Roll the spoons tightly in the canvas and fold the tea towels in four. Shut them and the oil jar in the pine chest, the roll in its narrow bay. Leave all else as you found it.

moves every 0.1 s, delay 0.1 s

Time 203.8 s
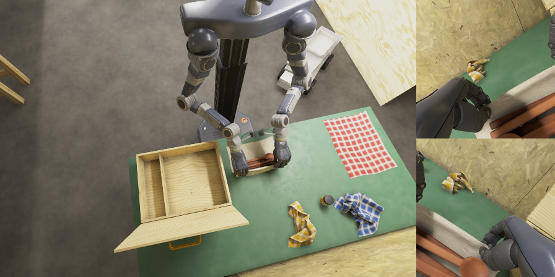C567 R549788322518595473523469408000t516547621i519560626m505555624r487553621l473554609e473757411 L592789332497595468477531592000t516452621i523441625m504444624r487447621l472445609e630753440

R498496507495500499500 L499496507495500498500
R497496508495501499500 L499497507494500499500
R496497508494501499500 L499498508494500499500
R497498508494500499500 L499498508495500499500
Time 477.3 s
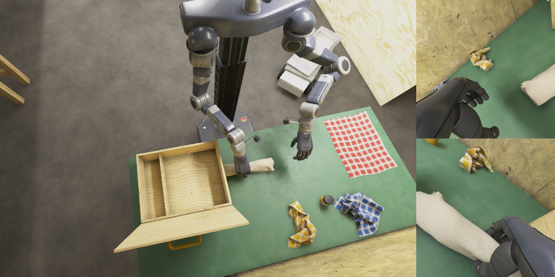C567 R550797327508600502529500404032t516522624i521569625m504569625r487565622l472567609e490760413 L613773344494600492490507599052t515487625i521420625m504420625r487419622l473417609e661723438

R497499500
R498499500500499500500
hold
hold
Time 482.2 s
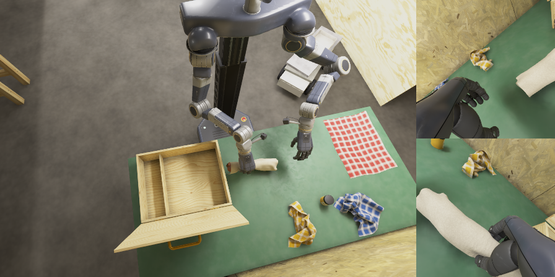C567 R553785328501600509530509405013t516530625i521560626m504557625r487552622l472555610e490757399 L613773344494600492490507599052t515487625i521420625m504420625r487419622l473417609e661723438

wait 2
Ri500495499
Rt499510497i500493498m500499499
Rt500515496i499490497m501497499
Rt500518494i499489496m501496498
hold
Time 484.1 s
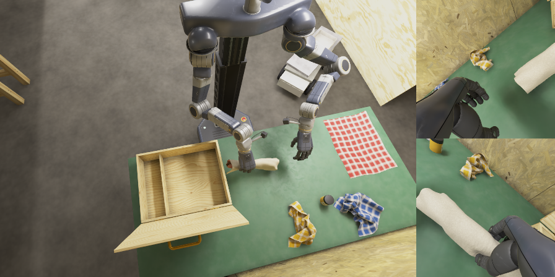C567 R552777328502600509529508405011t517532625i521560626m504556625r487552622l472553609e490756396 L613773344494600492490507599052t515487625i521420625m504420625r487419622l473417609e661723438

R491469501501502498500
R486471500501505499500
R481474499501509499500
R476476498501511499500
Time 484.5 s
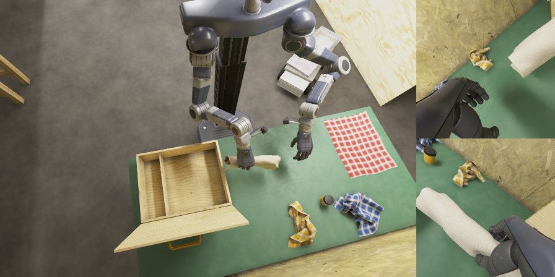C567 R549765328505599510525509403011t517532625i521560626m504556625r487552622l472553609e490754393 L613773344494600492490507599052t515487625i521420625m504420625r487419622l473417609e661723438

R473478498501511500500
R472480497501511500500
R472482497501511499500e493495493
R471486496501512499500e492496495
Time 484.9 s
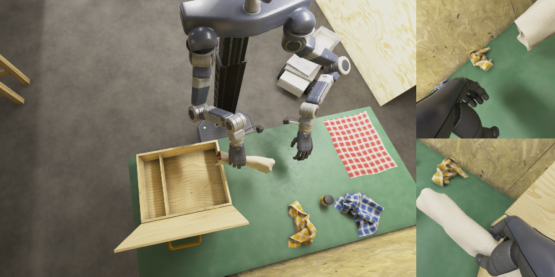C567 R538756327508599510508510401010t517532625i521560626m504556625r487552622l472553609e489753390 L613773344494600492490507599052t515487625i521420625m504420625r487419622l473417609e661723438

R470490496501512500500e494498497
R469494496500512500500e495500500
R468496496500512500500
R468498496501513500500
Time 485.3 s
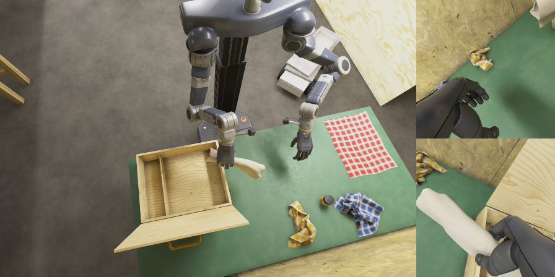C567 R524751325511599509488511401010t517532625i521560626m504556625r487552622l472553609e486752390 L613774344494600493490507599052t515487625i521420625m504420625r487419622l473417609e661723438

R469499495501513500500
R469500495500512500500
R468500496500512500500
R468499496500513500500
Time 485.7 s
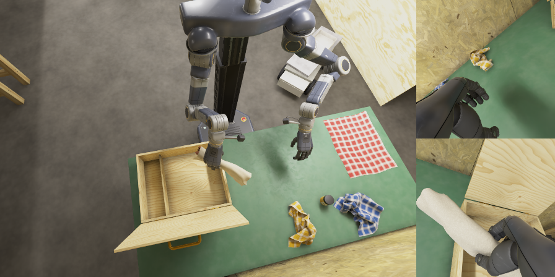C567 R512751322513599508472512405010t517532625i521560626m504556625r487552622l472553609e484752391 L613773344494600492490507599052t515487625i521420625m504420625r487419622l473417609e661723438

R469499496501513500500
R469499495501512500500
R469499495500512500500
R469499495500513500500
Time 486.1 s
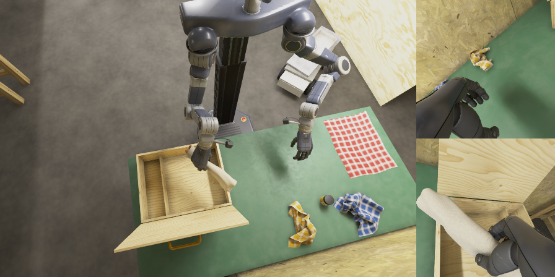C567 R497751320515599507453513413010t517532625i521560626m504556625r487552622l472553609e482752391 L613773344494600492490507599052t515487625i521420625m504420625r487419622l473417609e661723438

R469499496500513500500e492497498
R469499496500512500500e491496497
R469499495500512500500
R469499495500513500500
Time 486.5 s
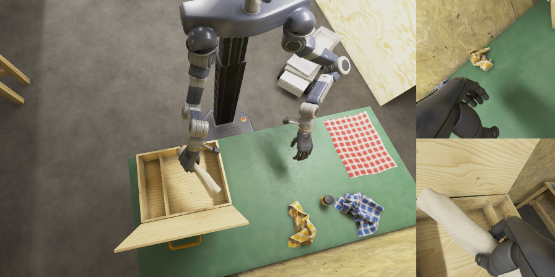C567 R485751317516599505439513422010t517532625i521560626m504556625r487552622l472553609e479751390 L613773344494600492490507599052t515487625i521420625m504420625r487419622l473417609e661723438

R468500496500513500500
R468501496500512500500
R469502495500511500500
R469504495501510500500
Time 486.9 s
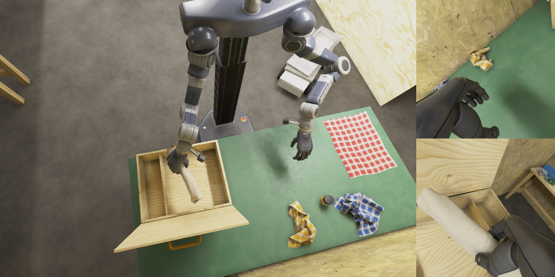C567 R471752315517599502425514435010t517532625i521560626m504556625r487552622l472553609e477750389 L613773344494600493490507599052t515487625i521420625m504420625r487419622l473417609e661723438

R468506494501508500500
R468508494500507500500
R468508495500506499500
R468508494500506499500
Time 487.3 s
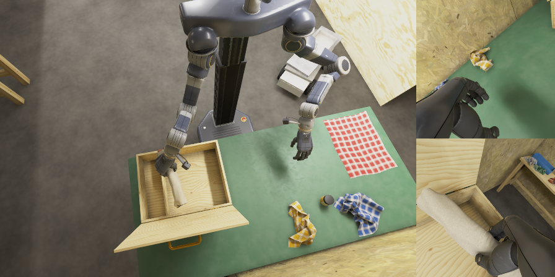C567 R457755312518598501417515446010t517532625i521560626m504556625r487552622l472553609e474748388 L613773344494600492490507599052t515487625i521420625m504420625r487419622l473417609e661723438

R468508494500507500500e489494497
R468509494500507500500
R469509495500506499500
R475507496500505499500
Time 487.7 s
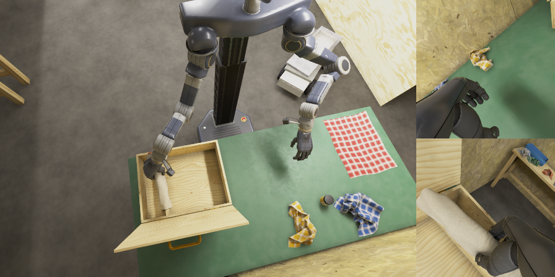C567 R443759308519598500413517454010t517532625i521560626m504556625r487552622l472553609e470746386 L613773344494600492490507599052t515487625i521420625m504420625r487419622l473417609e661723438

R483504497500504500500
R491501499
hold
hold
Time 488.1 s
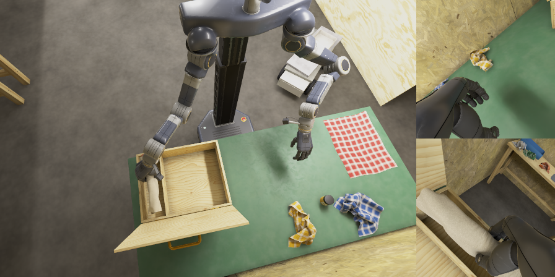C567 R435761307520598499410518459010t517532625i521560626m504556625r487552622l472553609e467744385 L613773344494600493490507599052t515487625i521420625m504420625r487419622l473417609e661723438

hold
hold
hold
R501499501
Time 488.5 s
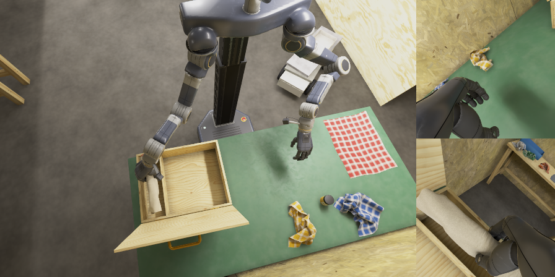C567 R435761307520598499410518459010t517532625i521560626m504556625r487552622l472553609e467744385 L613773344494600492490507599052t515487625i521420625m504420625r487419622l473417609e661723438

hold
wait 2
R501500502
R501502502
R500503502
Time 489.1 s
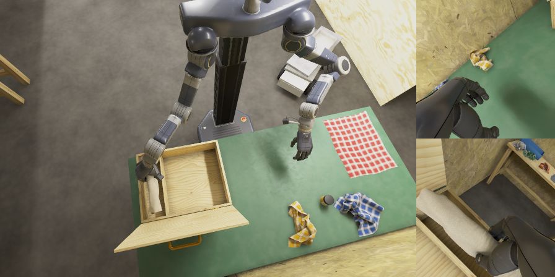C567 R436762307520598499410518459010t517532625i521560626m504556625r487552622l472553609e468744385 L613773344494600493490507599052t515487625i521420625m504420625r487419622l473417609e661723438

R500504502
R500505502
R500505502
R500505502
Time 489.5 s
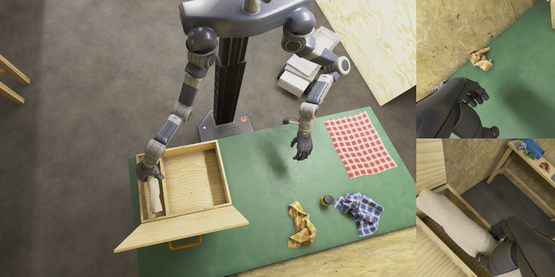C567 R436764307520598499410518459010t517532625i521560626m504556625r487552622l472553609e468745386 L613773344494600493490507599052t515487625i521420625m504420625r487419622l473417609e661723438

R500504502
R500504502
R500504502
R500505502
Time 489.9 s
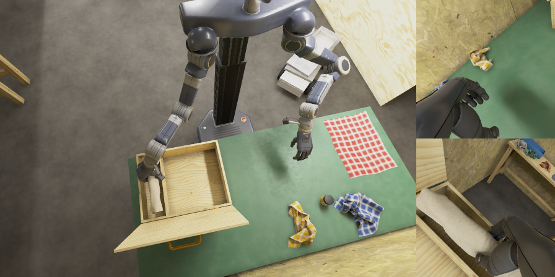C567 R436766307520598499410518459010t517532625i521560626m504556625r487552622l472553609e469746387 L613773344494600493490507599052t515487625i521420625m504420625r487419622l473417609e661723438

R501505502
R501505502
R500504502
R500504502
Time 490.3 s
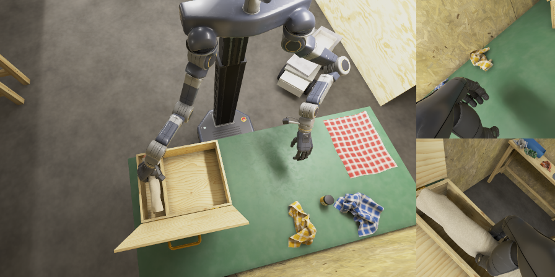C567 R436769308520598499410518459010t517532625i521560626m504556625r487552622l472553609e469747388 L613773344494600493490507599052t515487625i521420625m504420625r487419622l473417609e661723438

R500504502
R500504502
R500504502
R500505502
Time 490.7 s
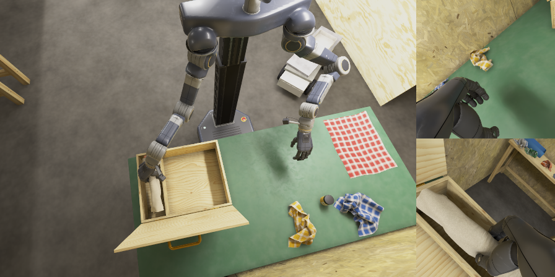C567 R436771308520598499410518459010t517532625i521560626m504556625r487552622l472553609e470748389 L613773344494600493490507599052t515487625i521420625m504420625r487419622l473417609e661723438

R500505502
R501504501
R501504501
R500504502
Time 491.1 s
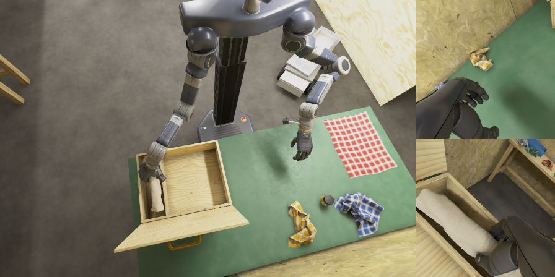C567 R436774308520598499410518459010t517532625i521560626m504556625r487552622l472553609e471748390 L613773344494600493490507599052t515487625i521420625m504420625r487419622l473417609e661723438

R500505502
R500505501
R500504501499501501500
R500504502
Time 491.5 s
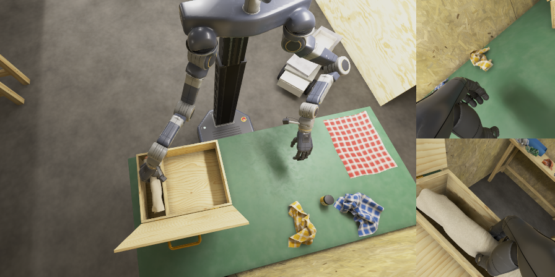C567 R436776308520598499410518459010t517532625i521560626m504556625r487552622l472553609e471749391 L613773344494600493490507599052t515487625i521420625m504420625r487419622l473417609e661723438

R501505502
R500505501
R500504501499500501500
R500504501
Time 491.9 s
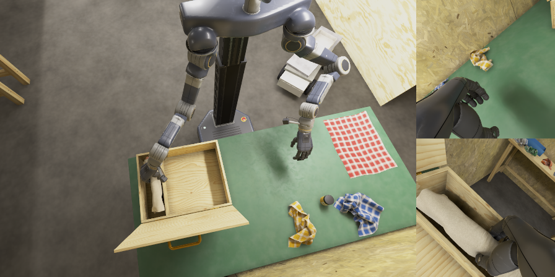C567 R436779308519598498410516460010t517532625i521560626m504556625r487552622l472553609e472750392 L613773344494600493490507599052t515487625i521420625m504420625r487419622l473417609e661723438

R500504501500500501500
R499505501
R500505501499500501500
R500504501499500501500
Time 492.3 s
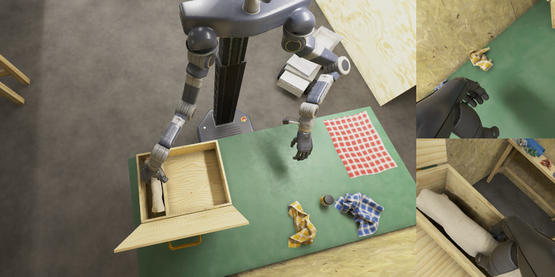C567 R435782308517598498410515460010t517532625i521560626m504556625r487552622l472553609e473751393 L613773344494600493490507599052t515487625i521420625m504420625r487419622l473417609e661723438

R499504501
R498504501499500502500
R498504501499500503500
R499504500498500504500
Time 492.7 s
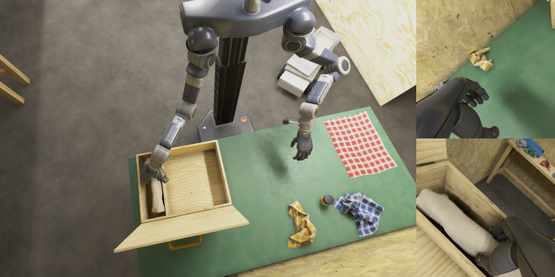C567 R435784308516599497409513460010t517532625i521560626m504556625r487552622l472553609e473751394 L613773344494600493490507599052t515487625i521420625m504420625r487419622l473417609e661723438

R499504501498500504500
R499504501498501504500
R498503501498501504500
R498504500498500503500
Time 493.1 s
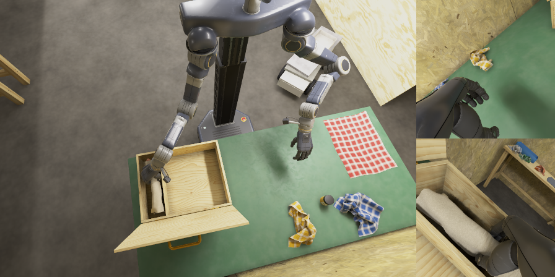C567 R434786308510599495409507460010t517532625i521560626m504556625r487552622l472553609e475752396 L613773344494600493490507599052t515487625i521420625m504420625r487419622l473417609e661723438

R498504501499500502500
R499505501
R499505501500501501500
R499504501499501501500
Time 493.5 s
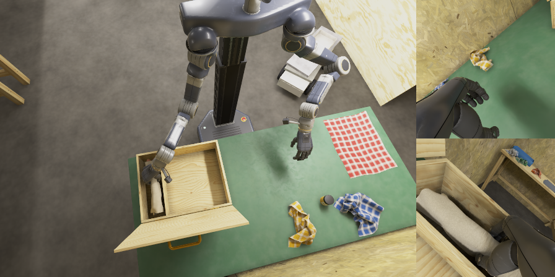C567 R433789308507600493408503460010t517532625i521560626m504556625r487552622l472553609e475753397 L613773344494600492490507599052t515487625i521420625m504420625r487419622l473417609e661723438

R500504501499500501500
R500503501
hold
hold
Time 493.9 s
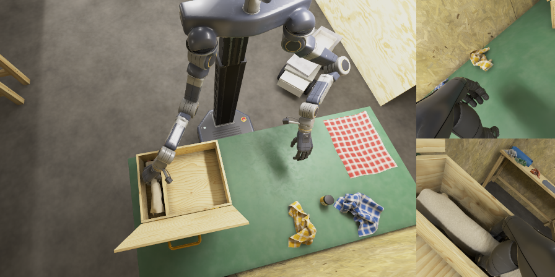C567 R433790308505600492408502460010t517532625i521560626m504556625r487552622l472553609e476753397 L613773344494600492490507599052t515487625i521420625m504420625r487419622l473417609e661723438

hold
hold
hold
hold
R500500501
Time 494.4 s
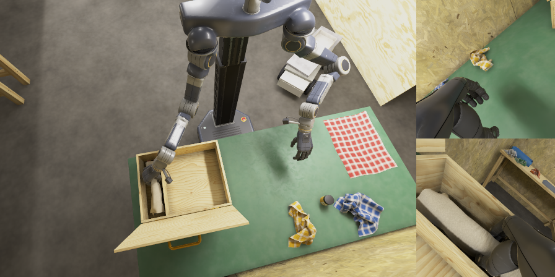C567 R433790308505600492408502460010t517532625i521560626m504556625r487552622l472553609e476753397 L613773344494600493490507599052t515487625i521420625m504420625r487419622l473417609e661723438

R500501501
R499502501
R499503501
R499504501500501499500
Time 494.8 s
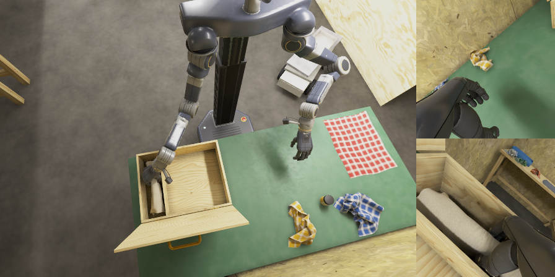C567 R432792308505600492408502460010t517532625i521560626m504556625r487552622l472553609e476753397 L613773344494600492490507599052t515487625i521420625m504420625r487419622l473417609e661723438

R499505501
R499504501
R500504501501500500500
R500504501
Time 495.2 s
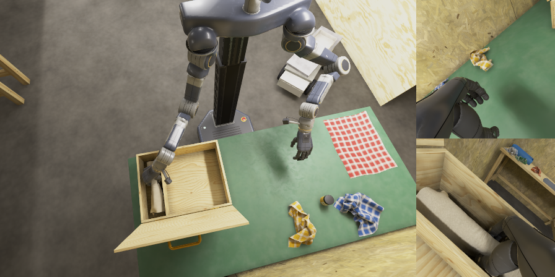C567 R432793308506600492408503461010t517532625i521560626m504556625r487552622l472553609e476753397 L613773344494600492490507599052t515487625i521420625m504420625r487419622l473417609e661723438

R500504501
R500499501
hold
hold
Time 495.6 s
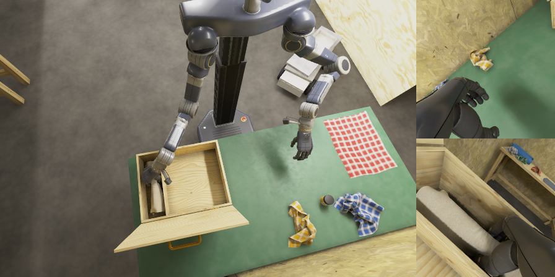C567 R432794308506600493408503461010t517532625i521559626m504556625r487552622l472553609e476753397 L613773344494600492490507599052t515487625i521420625m504420625r487419622l473417609e661723438

hold
hold
hold
R501500501m500497499l501500500
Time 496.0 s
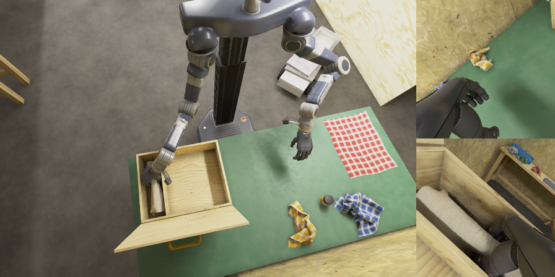C567 R432794308506600493408503461010t517532625i521559626m504556625r487552622l472553609e476753397 L613773344494600492490507599052t515487625i521420625m504420625r487419622l473417609e661723438

R501500501500501499500t499513496i500492497m500499499r500501500l501502500
R501499501t499506498i500498499m500503500r500506500l500506500
R500499501501501499500t498499500i500503500m500507501r501509500l500509500
R500498501501502498500r500509500l500508500
